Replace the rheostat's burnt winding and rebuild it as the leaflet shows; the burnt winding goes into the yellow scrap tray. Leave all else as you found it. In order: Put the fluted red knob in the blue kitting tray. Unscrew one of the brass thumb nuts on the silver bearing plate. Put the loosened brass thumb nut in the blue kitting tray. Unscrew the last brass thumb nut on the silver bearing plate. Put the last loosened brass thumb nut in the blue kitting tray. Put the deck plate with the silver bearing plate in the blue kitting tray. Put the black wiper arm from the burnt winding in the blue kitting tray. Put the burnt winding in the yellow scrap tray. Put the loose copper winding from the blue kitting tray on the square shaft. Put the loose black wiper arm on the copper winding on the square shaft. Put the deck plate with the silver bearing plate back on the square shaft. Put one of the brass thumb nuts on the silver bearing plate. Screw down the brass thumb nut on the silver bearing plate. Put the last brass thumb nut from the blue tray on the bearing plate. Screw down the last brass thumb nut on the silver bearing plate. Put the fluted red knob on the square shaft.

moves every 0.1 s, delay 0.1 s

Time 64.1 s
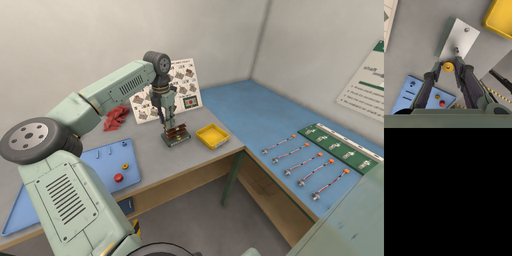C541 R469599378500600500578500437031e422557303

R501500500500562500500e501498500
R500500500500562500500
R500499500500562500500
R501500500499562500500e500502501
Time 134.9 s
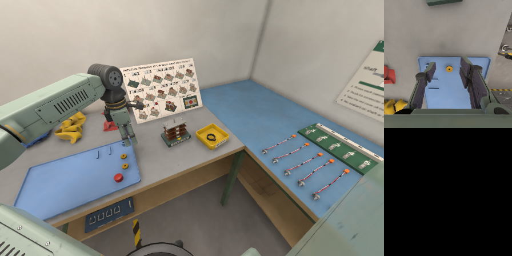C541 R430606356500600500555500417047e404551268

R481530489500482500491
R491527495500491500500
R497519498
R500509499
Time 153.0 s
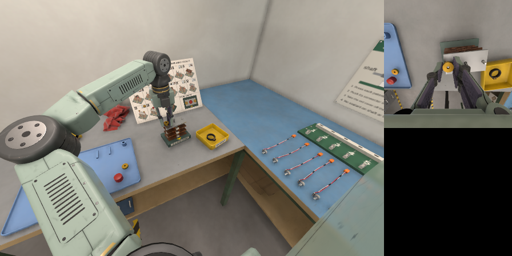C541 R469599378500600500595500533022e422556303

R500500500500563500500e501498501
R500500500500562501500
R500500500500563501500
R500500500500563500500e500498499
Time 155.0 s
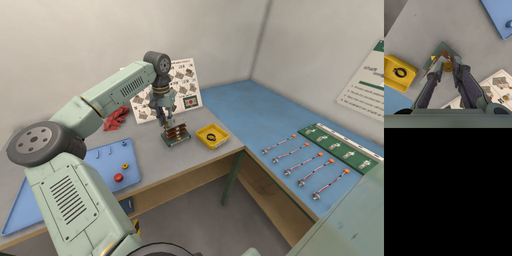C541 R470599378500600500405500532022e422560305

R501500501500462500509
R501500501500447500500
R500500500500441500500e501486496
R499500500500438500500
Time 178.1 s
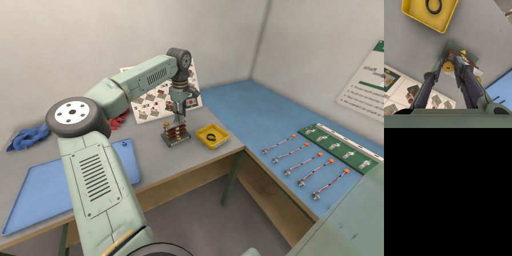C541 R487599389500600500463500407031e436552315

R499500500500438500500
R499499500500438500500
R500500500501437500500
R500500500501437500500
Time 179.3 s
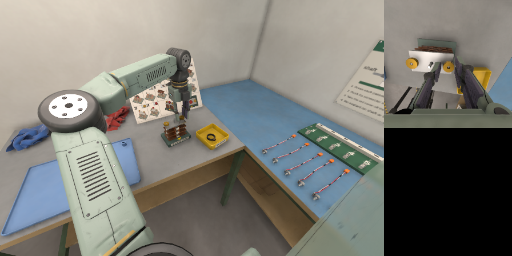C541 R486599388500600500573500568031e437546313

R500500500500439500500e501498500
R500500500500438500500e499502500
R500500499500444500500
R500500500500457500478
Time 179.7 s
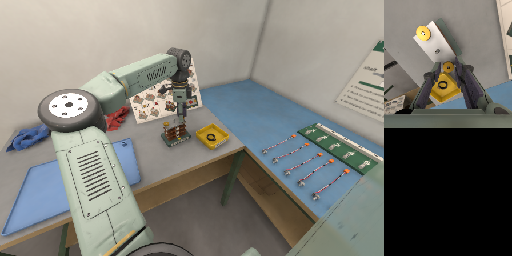C541 R487599388500600500494500600031e437547313

R500500500500490500500
R500500500500525500500
R500500500500548500500
R500500500500559500500
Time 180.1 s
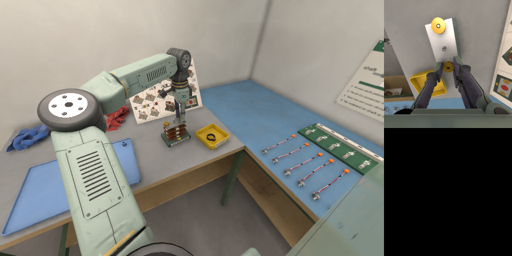C541 R486599388500600500475500597023e437546313

R500500500500562500500e497515505
R500500500500562500500
R500500500500563500500
R500500500500563500500
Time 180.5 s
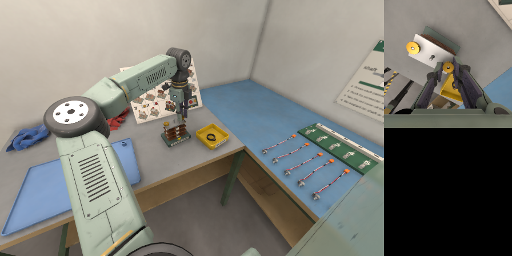C541 R486599388500600500556500583022e436551314

R500500500499562500500
R500500500499562500500
R500500500500563500500
R500500500500562500500
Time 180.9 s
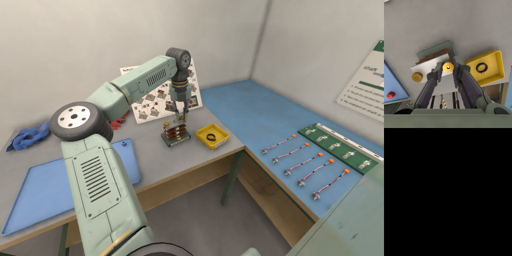C541 R486599389500600500600500506022e436555316

R500500500500563500500
R500500500500562500500
R500500500500562501500e501498500
R500500500500562501500
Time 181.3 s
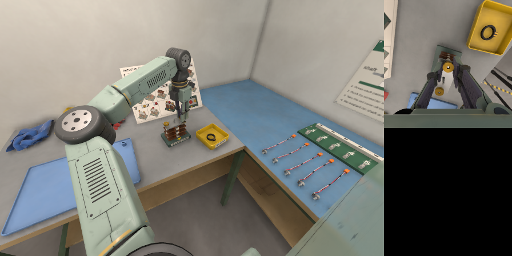C541 R487599389500600500567500426022e436558317

R500500500500563500500
R500500500500563500500
R500500500500563500500e500498499
R500500500500562500500e500492497
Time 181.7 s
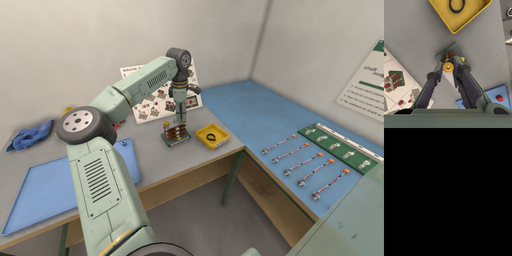C541 R487599389500600500484500401022e436559317

R499500500500563500500
R500500500500562500500
R500500500500562500500
R500500500500562500500
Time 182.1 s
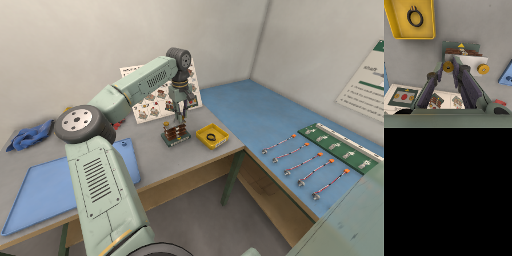C541 R487599389500600500413500450022e436558317

R500500500500556500500
R500500500500548500500
R500500500500529500500
hold
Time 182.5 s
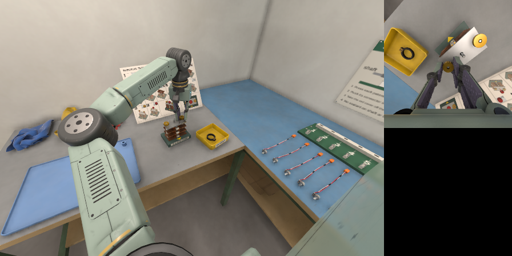C541 R487599388500600500404500526022e436560317

hold
hold
R500500501500482500515e500492498
R500500501500463500509e500483495
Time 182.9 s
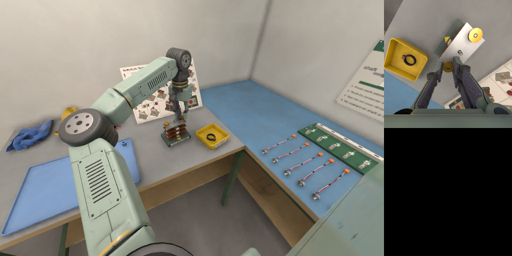C541 R487599388500600500407500536022e436561317

R500500501500448500500
R500500500500442500500
R500500500500439500500
R500500500501437500500
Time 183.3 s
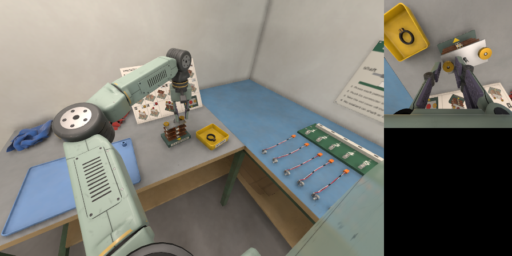C541 R487600389500600499404500471031e436556316

R500500500501437500500
R499500500500437500500
R499500501500437500500
R500500500500437499500
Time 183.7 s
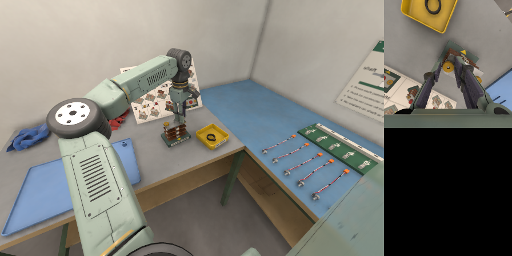C541 R487600389500600500462500407031e437552315

R500500500500438500500
R499499500500437500500
R499500500500436500500
R500500499501437500500e500496498
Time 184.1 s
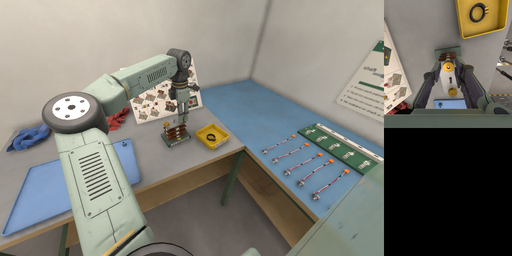C541 R486600389500600500549500413031e438547314

R500500499500437500500e498503499
R500500500500437500500e498506501
R499500500500436500500
R500500499500437500500e499500499
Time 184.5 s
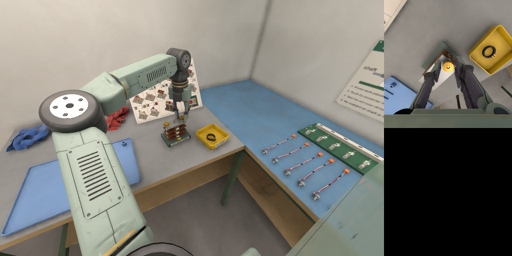C541 R486599389500600500599500484031e437547313

R500499499500438500500e499501500
R500500500500438500500
R500500500500438500500e500502501
R501500500500438500500
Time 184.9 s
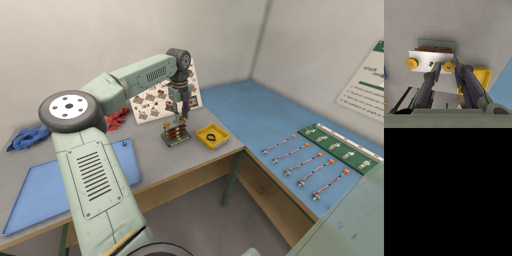C541 R486600388500600500573500568031e437546313

R500501500500437500500e500502501
R500500500500438500500e499502500
R500500499500444500500
R500500500500457500478
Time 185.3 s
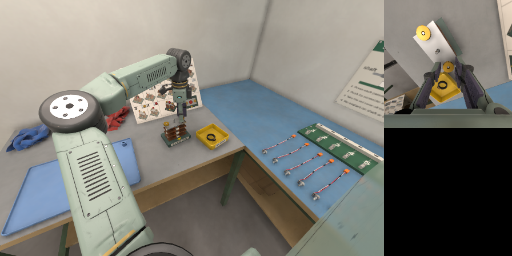C541 R486600388500600500493500600031e437547313

R501499500500491500500
R501500500500525500500
R500500500500548500500
R500500500500559500500
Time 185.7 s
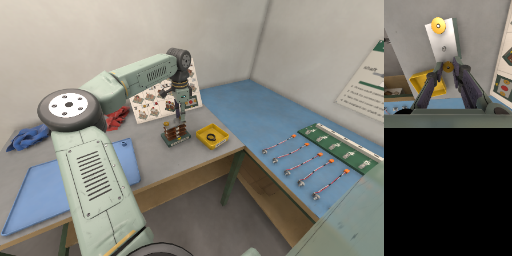C541 R487599388500600500474500597023e437546313

R500500500500563500500
R500500500500563500500e497514504
R500500500500562500500
R500500500500562500500
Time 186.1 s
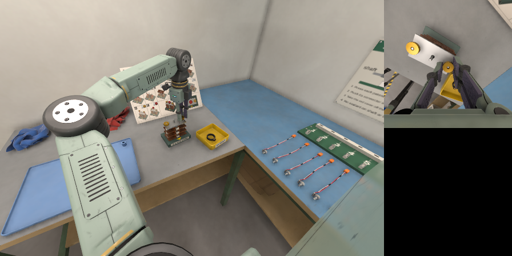C541 R486599389500600500557500582022e436551314

R500500500500563500500
R500500500500563500500
R500500500500562500500
R500500500500562500500
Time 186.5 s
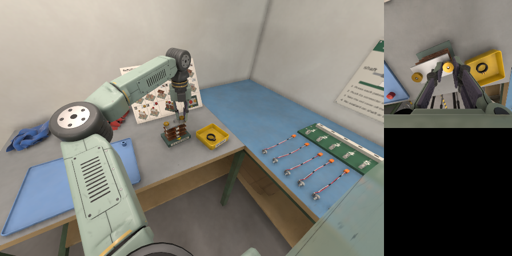C541 R486599389500600500600500506022e436555315

R500500500500562501500
R500500500500563501500
R500500500500562501500e501498500
R500500500500563501500
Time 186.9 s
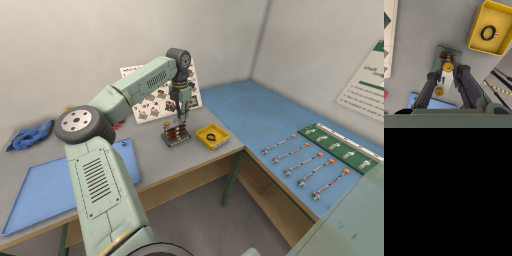C541 R487599389500600500568500427022e436558316

R499500500500562501500
R500500500500562500500
R500500500500563500500e500497499
R500500500500562500500e500491497
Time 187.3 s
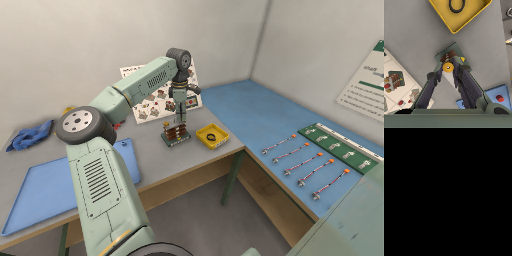C541 R487599389500600500484500401022e436559317

R500500500500563500500
R500500500500562500500
R500500500500562500500
R500500500500561500500
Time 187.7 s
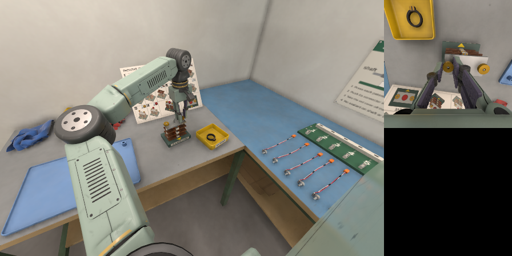C541 R487600388500600500413500451022e436558317

R500500500500557500500
R500500500500547500500
R500500500500528500500
hold
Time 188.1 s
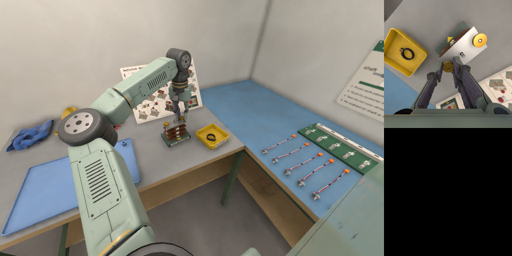C541 R487600388500600500404500527022e436560317

hold
hold
R500500501500482500515
R501500501500463500509e501485496
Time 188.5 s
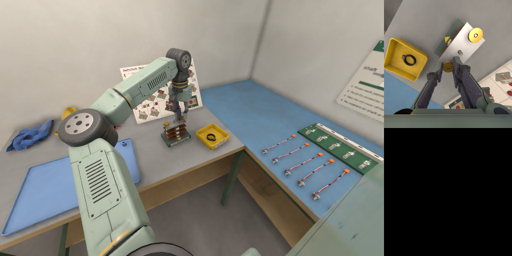C541 R487600388500600500407500536022e436561317

R500500501500449500500
R499500500500442500500
R499501500500438500500
R500500500500437500500
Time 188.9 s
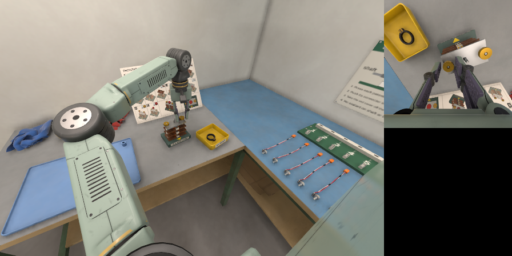C541 R487600389500600500404500472031e436556316

R500499500500437500500
R500500500500436500500
R499500501501437500500
R499500500500437500500
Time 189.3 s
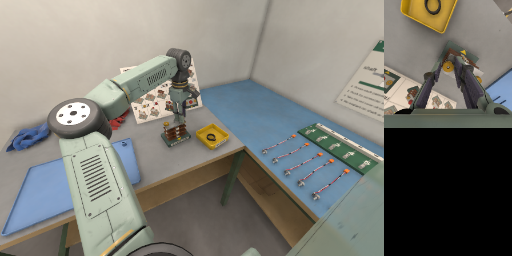C541 R487600389500600500462500407031e437552315

R499499500500438500500
R500500500500437500500
R500500500500437500500
R500500499500437500500e500495497
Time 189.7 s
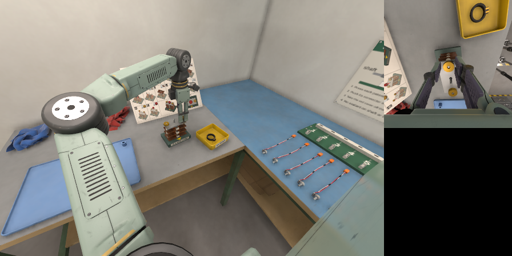C541 R486600389500600500549500413031e437548314

R499500499500439500500e498502500
R500500499501438500500e497506501
R500500500500437500500
R500500500500437500500e500500500
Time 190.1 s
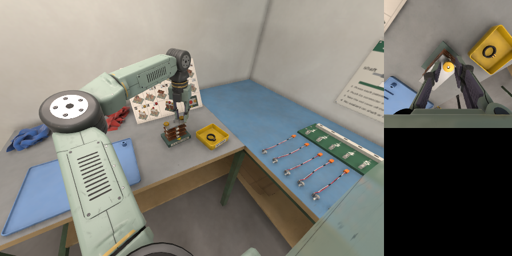C541 R486600389500600500599500484031e437547313

R500499500500438500500e500500500
R500500499500438500500
R500500499500439500500e499502500
R500500500500438500500
